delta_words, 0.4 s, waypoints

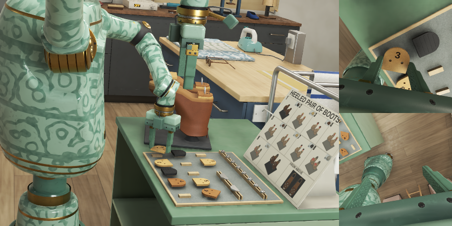R 63 270 1214, 0 100 0, 8 0 -100, 110. L 34 655 1816, -1 100 1, 91 1 -41, 52. Base. Camera 702, 3 28 96, 99 -10 0

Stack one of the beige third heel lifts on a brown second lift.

R right 0 L right 16 up 145 away 36 cw 16 close 10 B500500500
